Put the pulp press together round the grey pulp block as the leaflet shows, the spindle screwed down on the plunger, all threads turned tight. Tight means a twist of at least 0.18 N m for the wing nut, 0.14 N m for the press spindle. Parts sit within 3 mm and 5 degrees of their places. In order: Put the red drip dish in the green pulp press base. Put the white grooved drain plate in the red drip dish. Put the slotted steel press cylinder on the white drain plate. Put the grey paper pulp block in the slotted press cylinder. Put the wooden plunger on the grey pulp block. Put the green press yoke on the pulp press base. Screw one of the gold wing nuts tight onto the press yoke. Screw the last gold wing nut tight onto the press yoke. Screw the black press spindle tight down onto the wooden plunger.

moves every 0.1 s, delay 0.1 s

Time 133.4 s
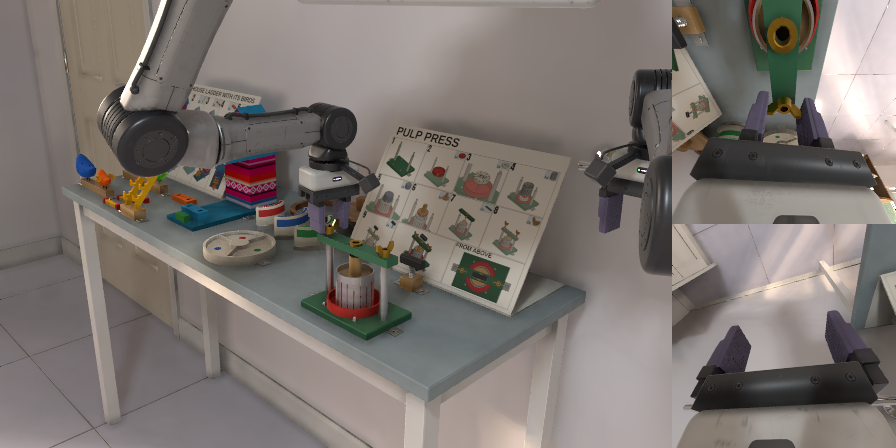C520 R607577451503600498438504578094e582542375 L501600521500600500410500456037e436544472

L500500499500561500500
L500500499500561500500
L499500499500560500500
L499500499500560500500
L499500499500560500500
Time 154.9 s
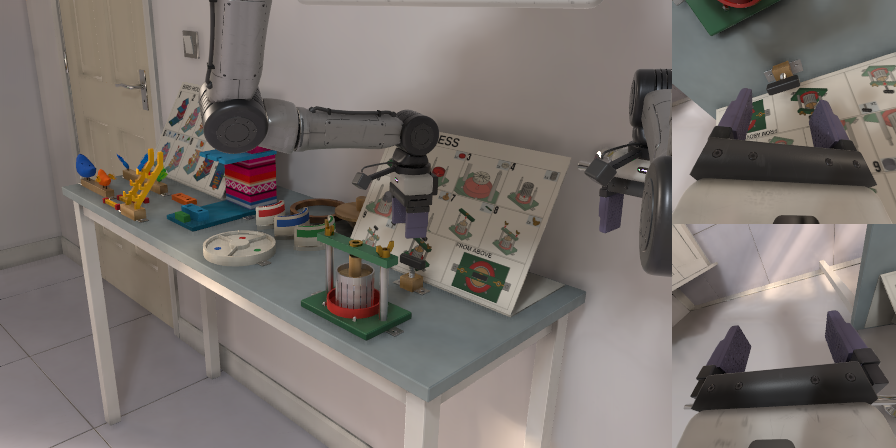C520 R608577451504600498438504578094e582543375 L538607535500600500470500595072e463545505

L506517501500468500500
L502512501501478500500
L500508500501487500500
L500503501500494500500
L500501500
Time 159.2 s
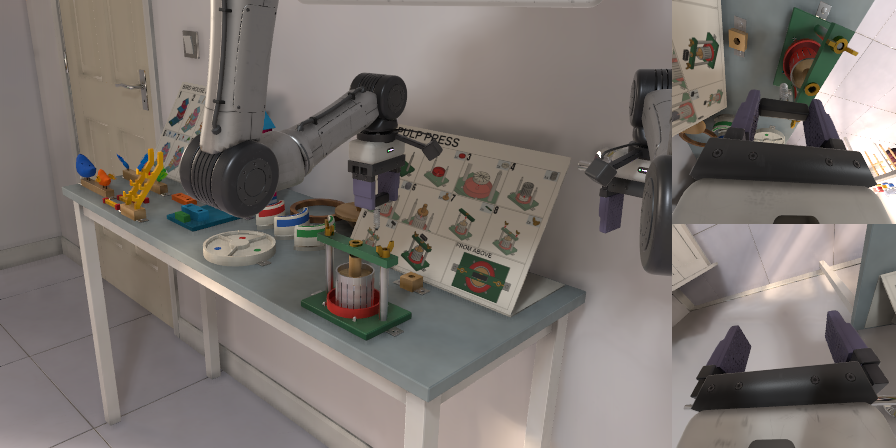C520 R608577451503600498438504578094e582542375 L520585516501600500443500418055e470556456

L484486485500457500500e524496462
L487492488500464500500e522494467
L489499489500470501500e519494473
L493508493500474501500e519495478
L498516497500477500500e519496484
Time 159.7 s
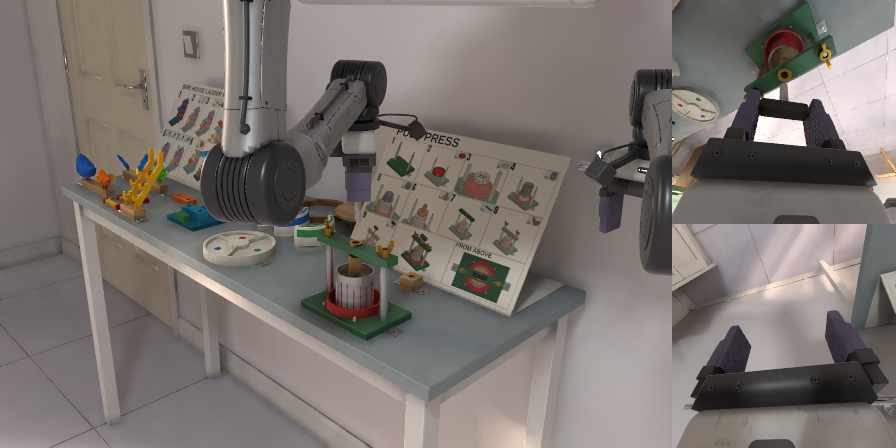C520 R608577451503600498438504578094e582542375 L512581509500600500509500400055e480554437

L500516500500484500500
L500512500500492500500
L500506500500497500500
L501502500
hold
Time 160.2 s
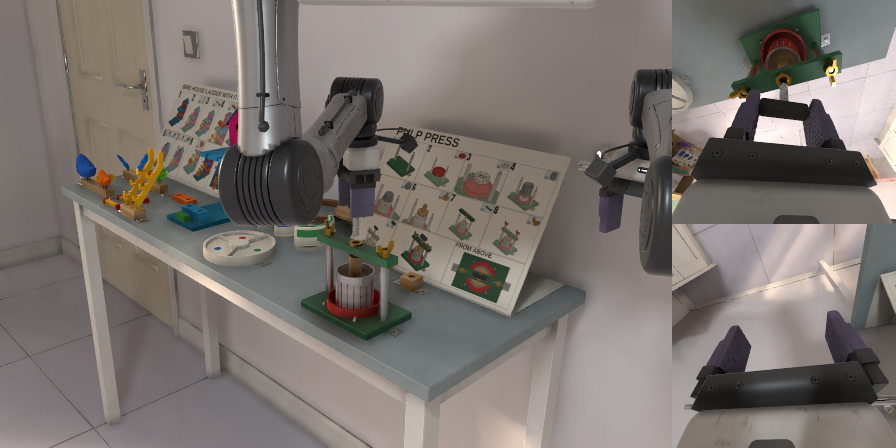C520 R608577451503600498438504578094e582543375 L512587509500600500529500404055e486553432

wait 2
L500502500
L500505501
L501506501
L501505501
L501504500
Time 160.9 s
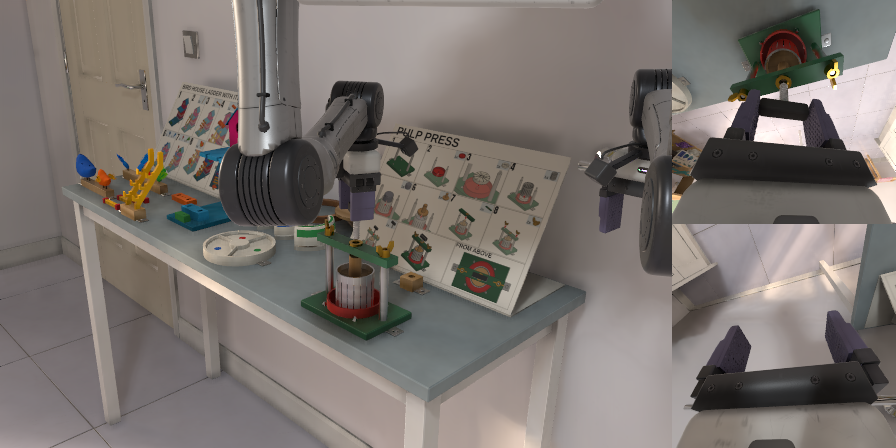C520 R608577451503600498438504578094e582543375 L513589509500600500528500404055e486553432

L500504500
L500505500
L500505500
L500503500
L501500500
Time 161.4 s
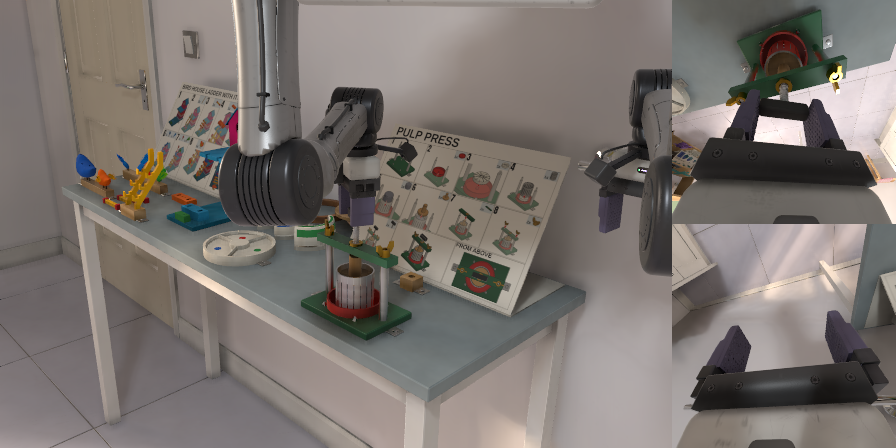C520 R607577451503600498438504578094e582542375 L512591509500600500528500404055e487553432

hold
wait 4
L501500500500502500500
L501500500501514500500
L501500500501529500500
L501500500501544500500e457503520
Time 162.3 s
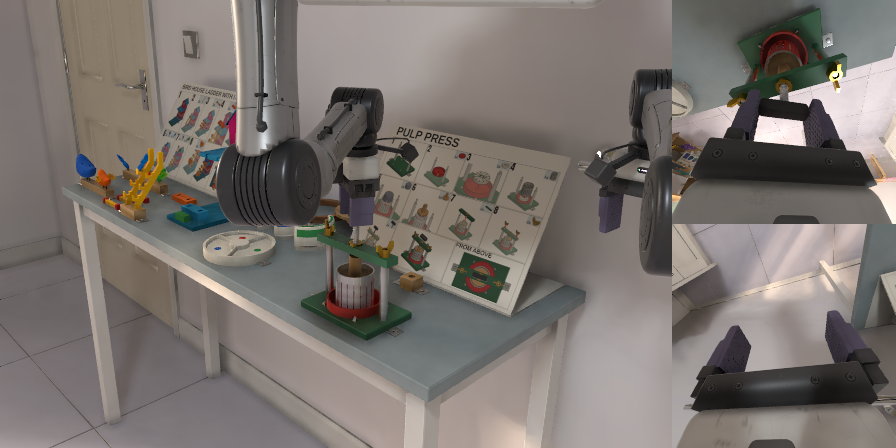C520 R608577451503600498438504578094e582543375 L512591509500600500521500402055e485553433

L501500499501555500500
L501500499501559500500
L501500499501560500500e449496538
L501500499500560500500
L500500498500560499500
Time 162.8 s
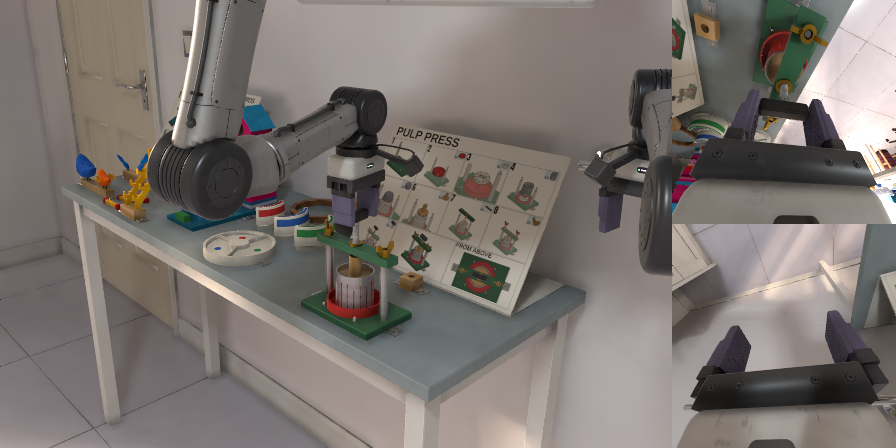C520 R607577451503600498438504578094e582543375 L512591509500600500424500435055e455552452

L500500498500560499500
L500500498500560500500
L499500498500561500500
L499500498500560500500
L498500498500560500500
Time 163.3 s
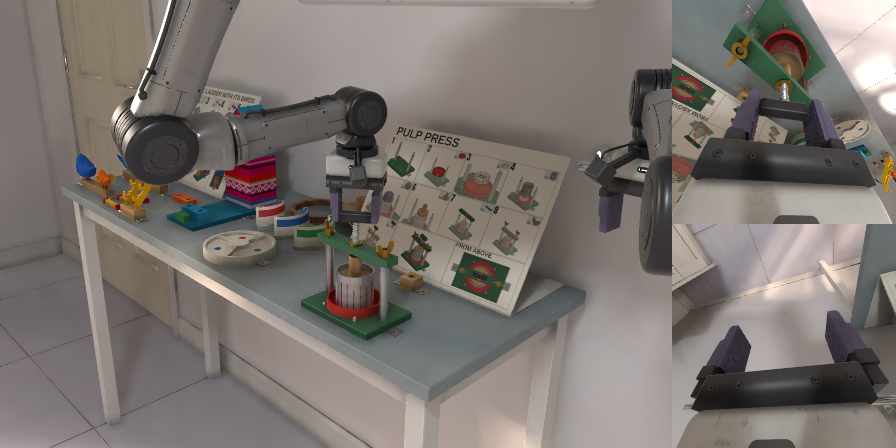C520 R608577451503600498438504579094e582542375 L513591509500600500404500529055e441547470

L498500499499560500500
L498500499499560500500
L498500499500561500500
L498500500500560500500
L498500500500560501500
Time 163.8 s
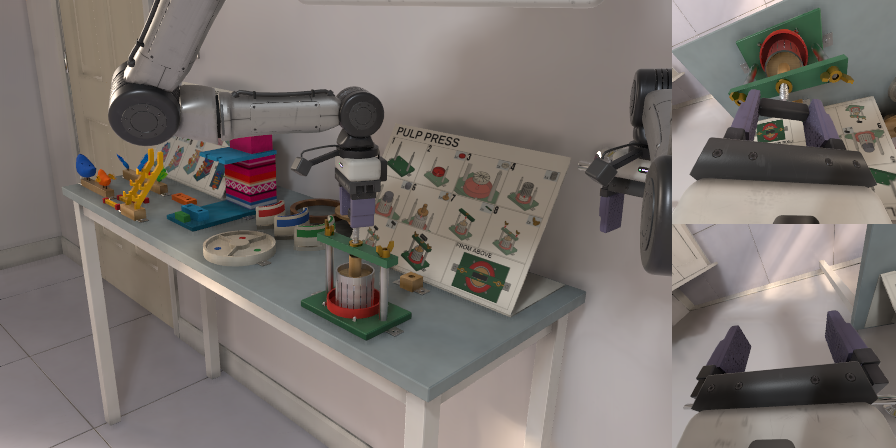C520 R608577451504600498438504578094e582542375 L513592509500600500484500599055e433537491

L498500500500560501500
L498500501500560501500
L498500501500560501500
L498500501500560501500
L499500501500561501500
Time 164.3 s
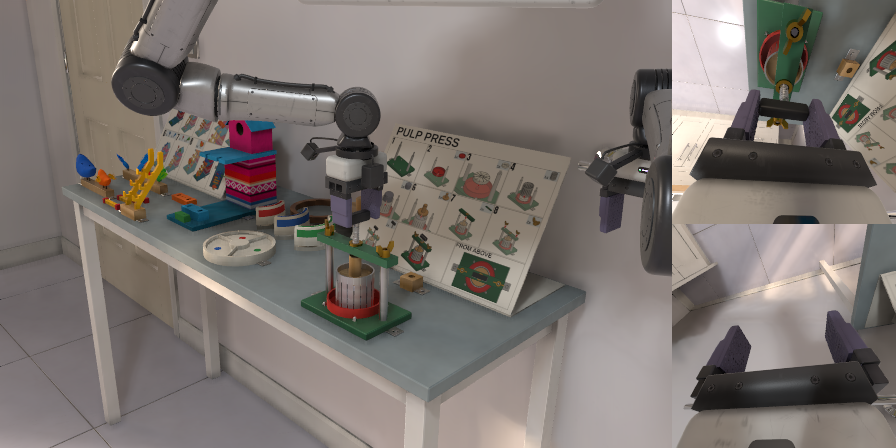C520 R608577451504600498438504578094e582542375 L513592509501600500581500559055e432529506

L499500501501560501500
L500500501501560500500
L500500501500560500500
L500500501501561500500
L500500501501559500500
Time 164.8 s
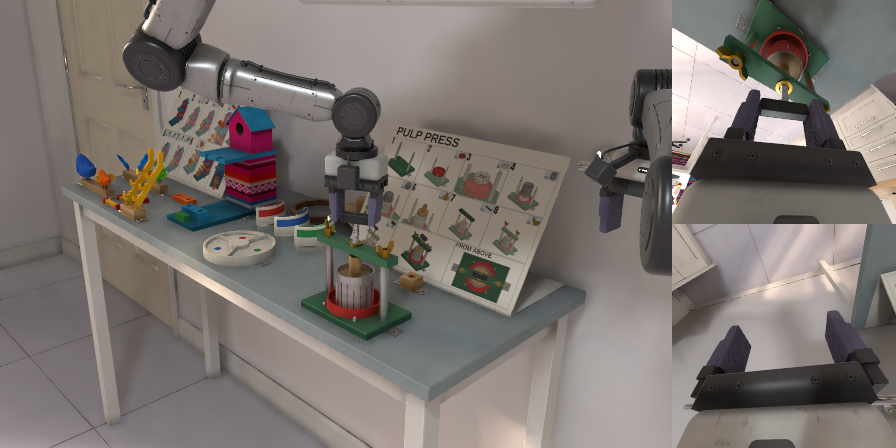C520 R608577451503600498438504578094e582542375 L513592509500600500583500444055e435520520

L501500501501550500500
L501500500501538500500
L501500500500521500500
hold
L501500500501501500500
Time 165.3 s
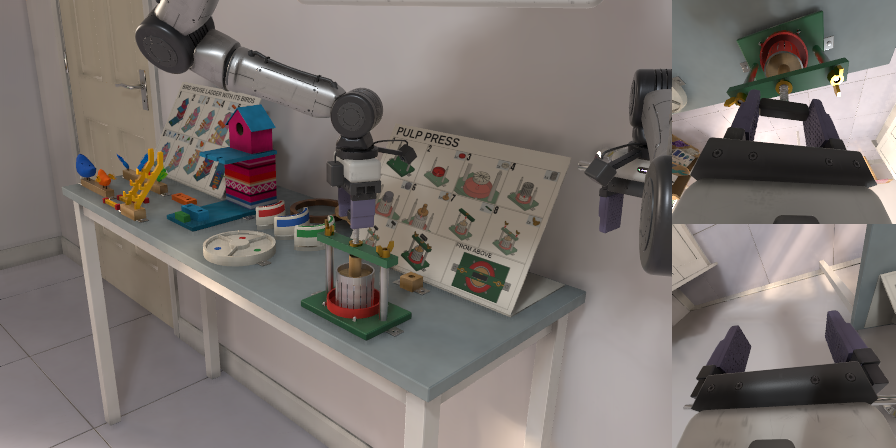C520 R608577451503600498438504578094e582542375 L512592509500600500529500404055e438516525

hold
hold
L501500500500500500511
hold
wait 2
L500500501500498500500
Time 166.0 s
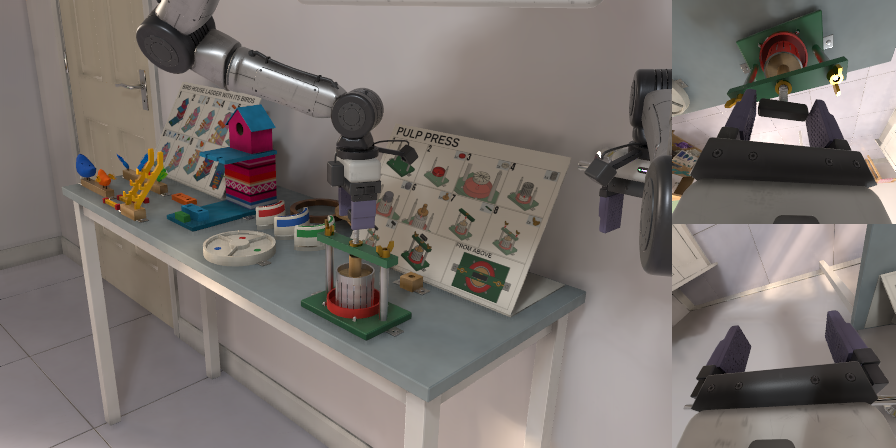C520 R608577451503600498438504578094e582542375 L513592509500600500528500404066e438516525

L500500500500486500500
L499500500501471500500
L499500500501456500500
L499500500500446500500
L500500500500441500500
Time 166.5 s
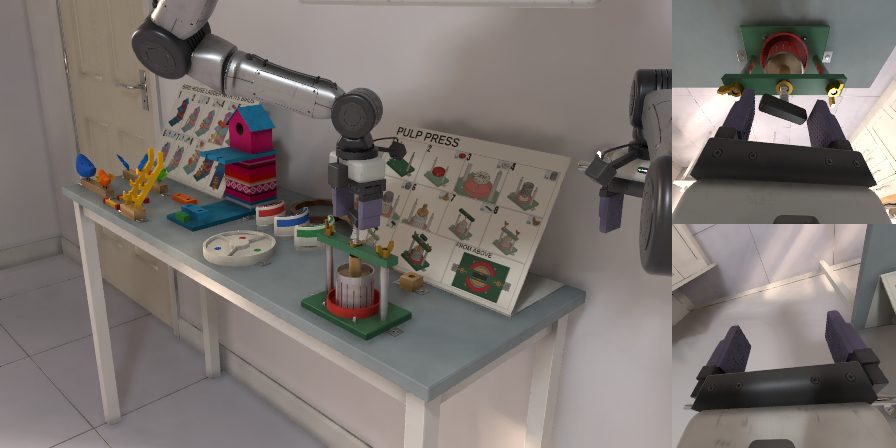C520 R608577451503600498438504578094e582542375 L513592509500600501563500422066e436519522

L499501500500440500500
L500501499500439500500
L500500500500440500500
L501500500500440500500
L500500500500440500500
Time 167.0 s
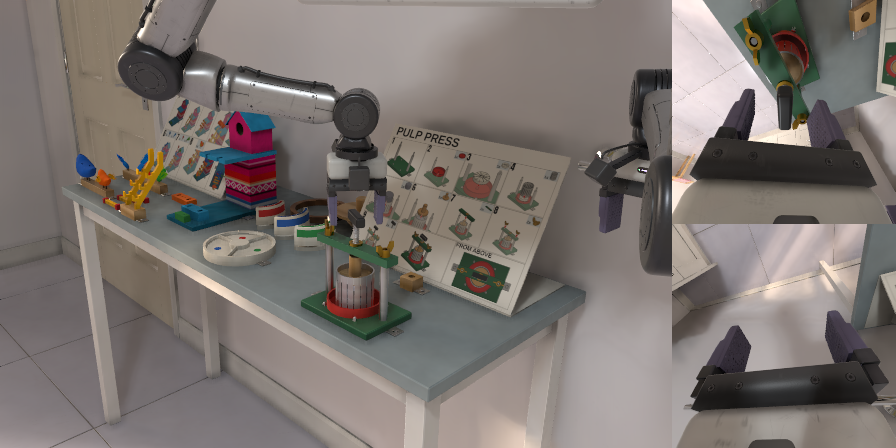C520 R608577451503600498438504578094e582543375 L512592509500600500598500521066e433526511

L500500499501439500500
L500500500501439500500
L500500500500440500500
L500500500500440500500e503518468
L500500499500440500500
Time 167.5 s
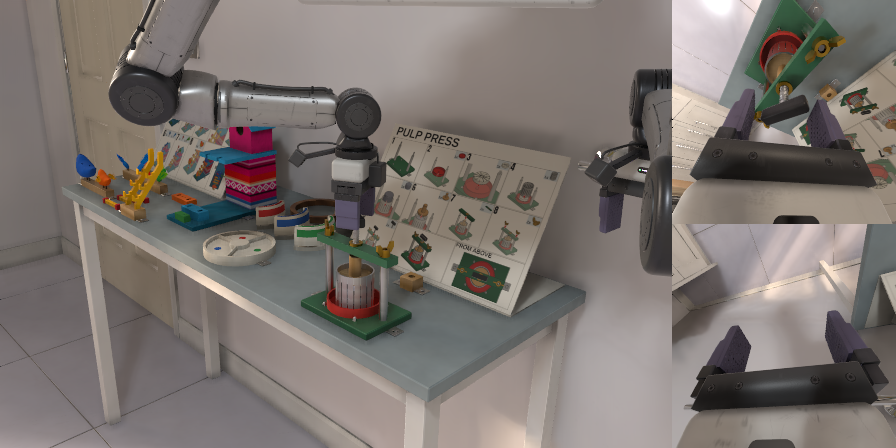C520 R608577451503600498438504578094e582543375 L512592509500600500525500597066e432534498

L500501499500440500500
L500500500500440500500
L501500500500440500500
L501500500500440500500
L500500500500440501500
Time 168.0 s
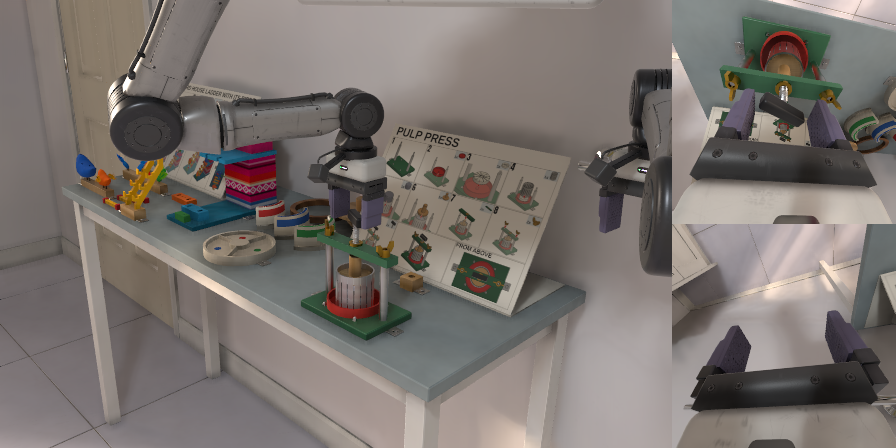C520 R608577451503600498438504578094e582543375 L512592509501600500418501557066e438545475

L500500500500439501500
L500501500500440500500
L501501500501440500500
L500500500501440501500
L501499500500440500500
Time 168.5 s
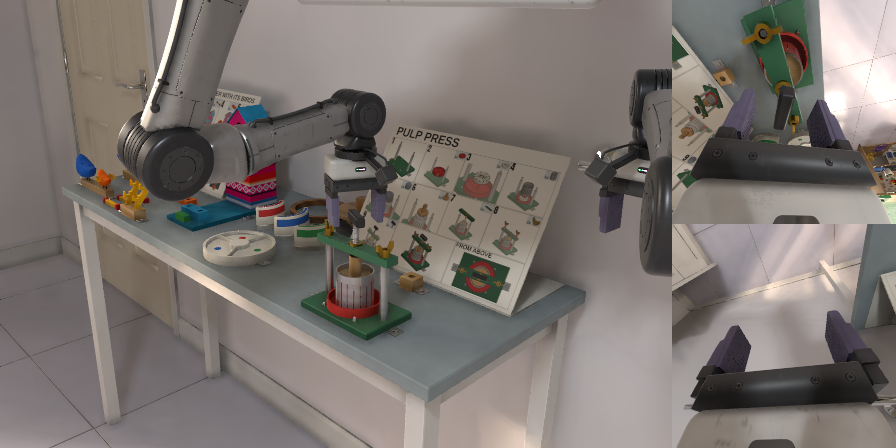C520 R607577451503600498438504578094e582543375 L512592509501600500408500461066e450551456

L501500500500440500500e546505461
L501500501501440501500
L501500501501442501500
L501500500501451500500e546497475
L501500500501463500480
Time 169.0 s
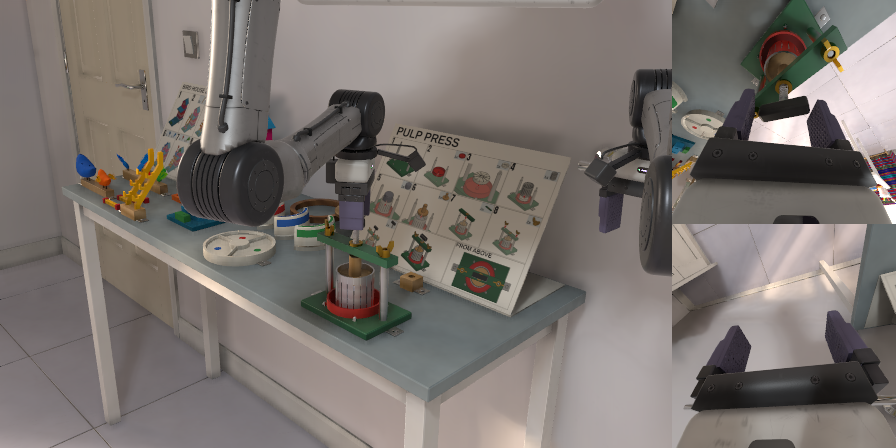C520 R608577451504600498438504578094e582542375 L512592509500600500503500400066e481553434

L500499501501479500500
L501499501500493500500
hold
hold
hold
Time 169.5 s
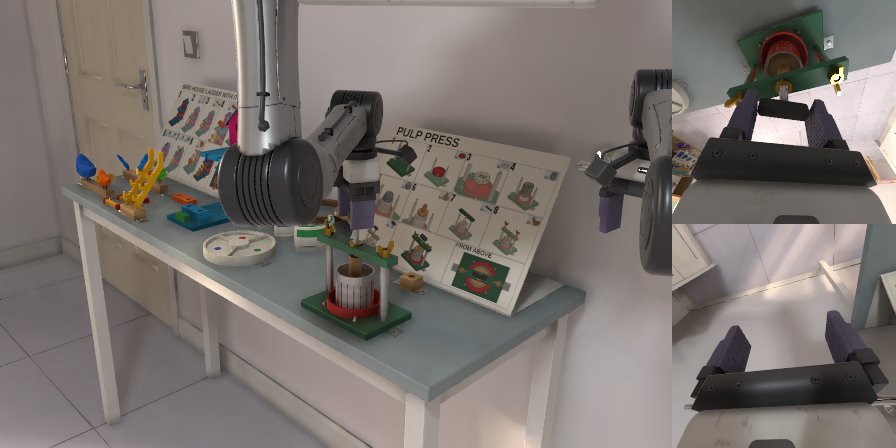C520 R608577451503600498438504578094e582542375 L512592509500600500529500404056e486552432

L501500500500503500500
L501500500500514500500
L501500500500528500500e470503513
L501500500500544500500
L501500500500555500500
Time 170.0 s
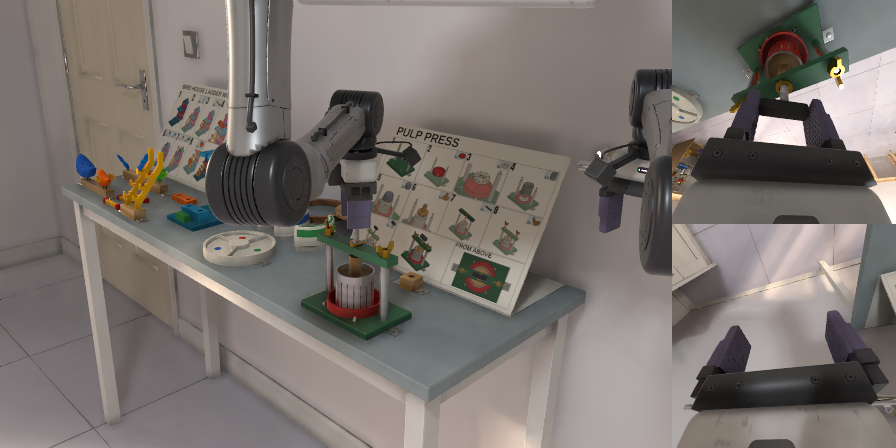C520 R607577451503600498438504578094e582542375 L512592509500600500501500400055e475553437

L501500500500559500500e447500535
L501500499500560500500
L501500499500560500500
L501500499500561500500
L500500499500561500500
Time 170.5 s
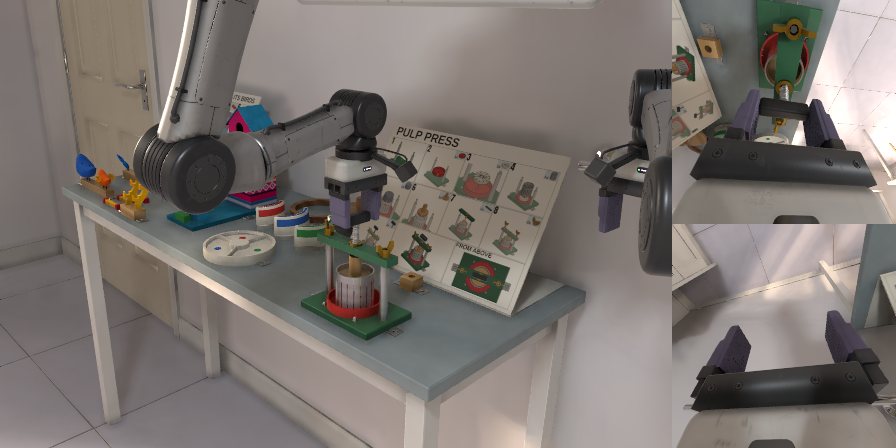C520 R607577451503600498438504578094e582543375 L512592509500600500417500444055e454552452

L500500498500560500500
L500500498500560500500
L500500498500560500500
L499500498500560500500
L499500498500560500500
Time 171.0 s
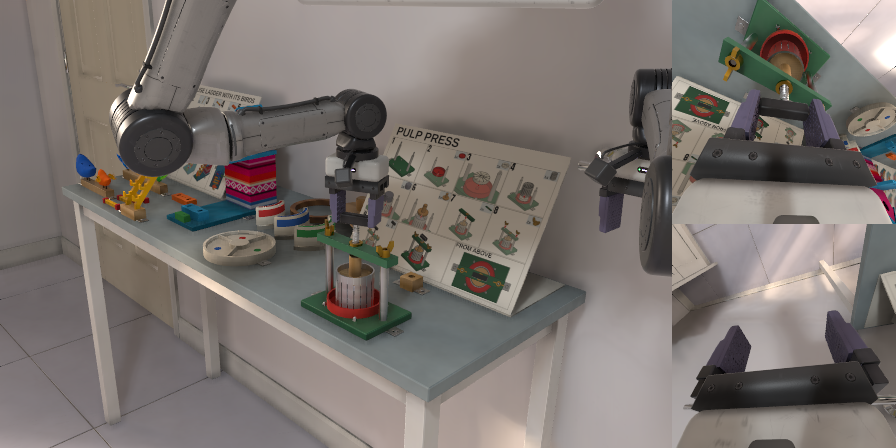C520 R608577451503600498438504579094e582543375 L513592509500600500413500550055e438545475

L499500499500560500500
L498500499500560500500
L498500499500560500500
L498500499500560500500
L498500500500560500500
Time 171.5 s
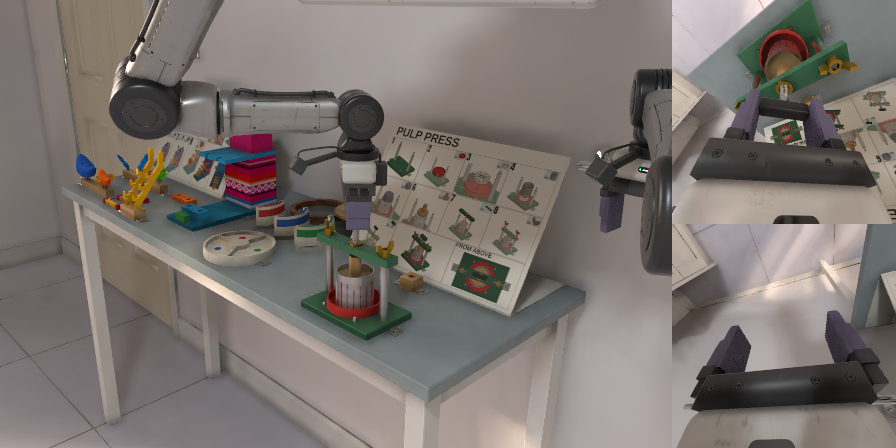C520 R608577451504600498438504578094e582543375 L513593509500600500507500600055e433536494

L498500500500560500500
L498500500500560501500
L498500501500560501500
L499500501500560500500
L499500501500560500500
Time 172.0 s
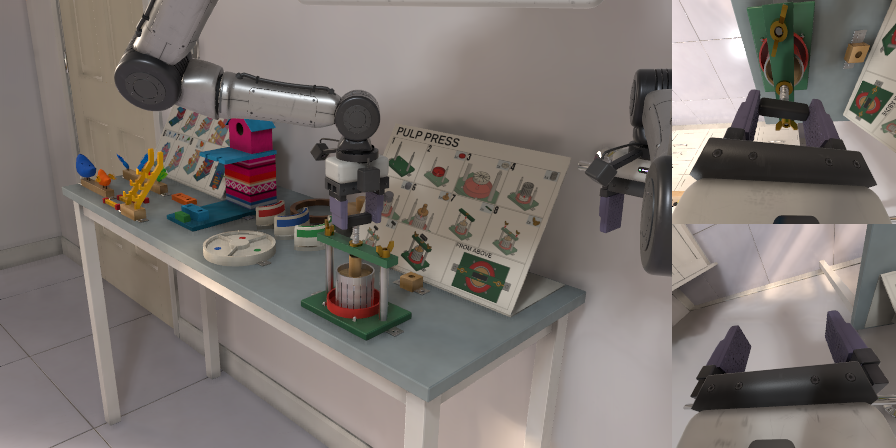C520 R608577451504600498438504578094e582543375 L513593509500600500596500529055e433526511

L499500501500561500500
L499500501500561500500
L500500501500560500500
L500500501500558500500
L500500501500549500500
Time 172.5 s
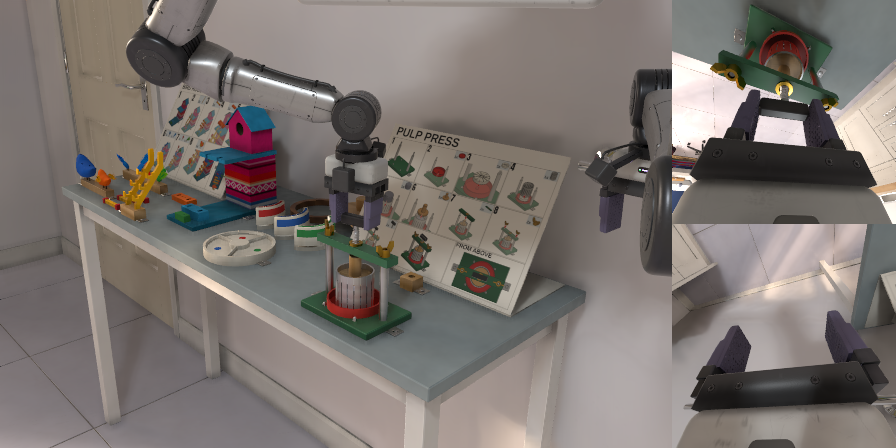C520 R608577451503600498438504578094e582543375 L512593509500600500568500427055e436519522

L500500501500538500500
L500500500500522500500
hold
hold
hold
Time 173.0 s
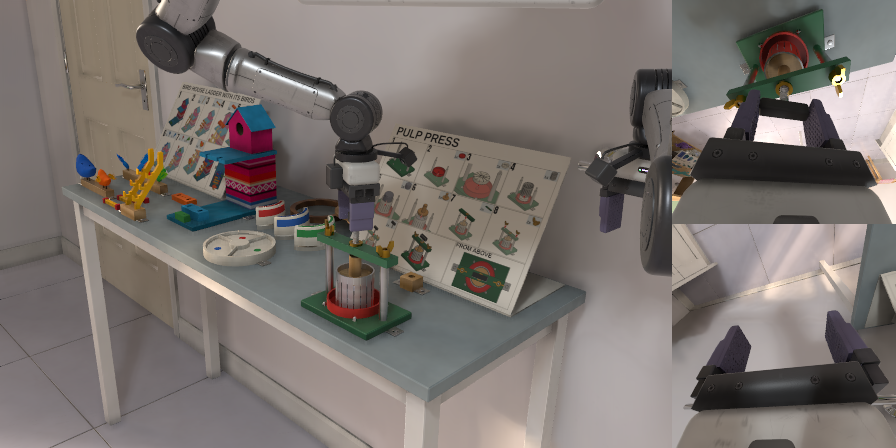C520 R608577451504600498438504578094e582543375 L512593509500600500528500404055e438516525

L499500500500500500500
hold
hold
hold
L499500500500499500511
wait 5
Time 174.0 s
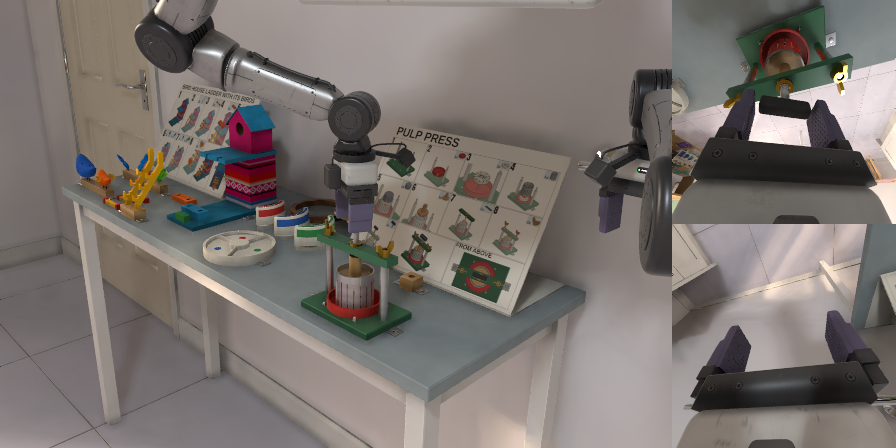C520 R607577451503600498438504578094e582543375 L511593509500600500528500404066e438516525

L502500500500495500500
L502500500500482500500
L502500500501466500500
L501500500501452500500
L500500500500443500500
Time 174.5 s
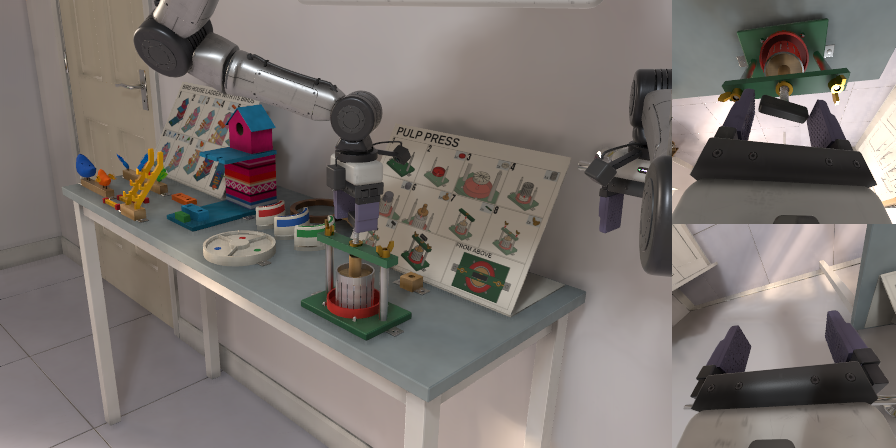C520 R608577451503600498438504578094e582543375 L512593509500600500552500414066e437518523

L500500501500440500500
L500500500500440500500
L500500500500440500500
L500500500501440500500
L500500500501440500500
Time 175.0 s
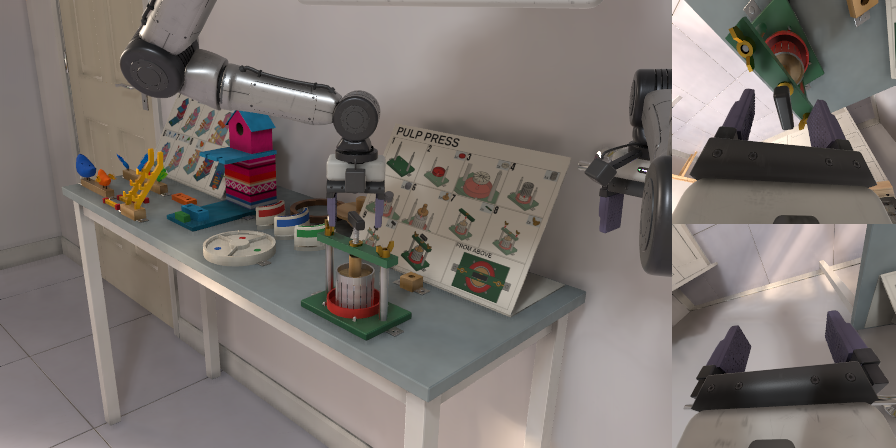C520 R608577451503600498438504578094e582543375 L512593509500600500600500505066e434525513

L501500499500440500500
L501500500500440500500
L500500500500439500500
L499500500500439500500
L500500500500440500500
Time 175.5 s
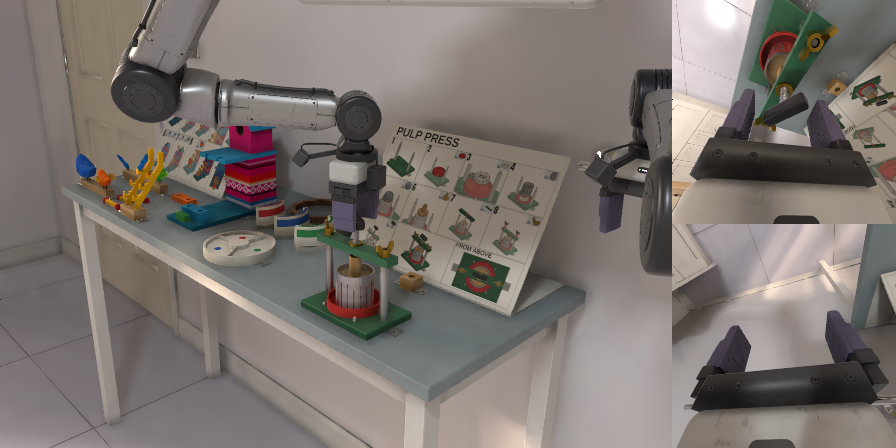C520 R608577451503600498438504578094e582543375 L512593509500600500539500592066e432533500

L501500500500440500500
L501501500500440500500
L500501499500440500500
L500500500500440501500e513518459
L500500500500440501500
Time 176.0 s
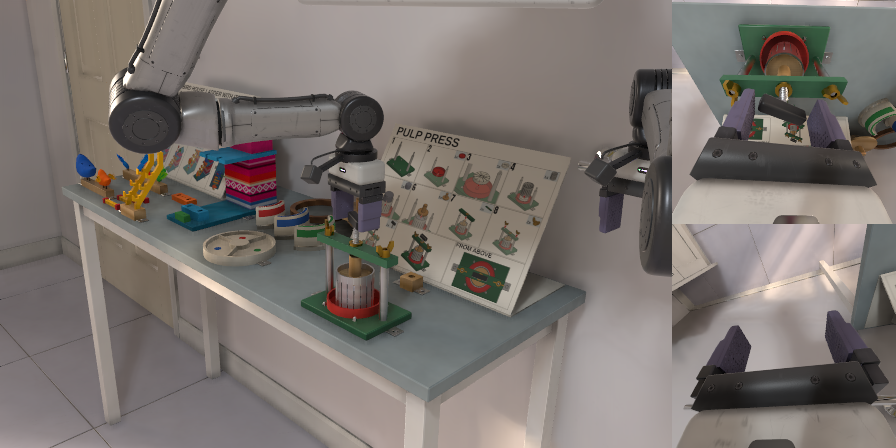C520 R608577451503600498438504578094e582543375 L512593509501600499435501576066e435541483

L501500500501440500500
L500500500501440500500
L500500500500440500500
L500500500500440500500
L501500500500440501500
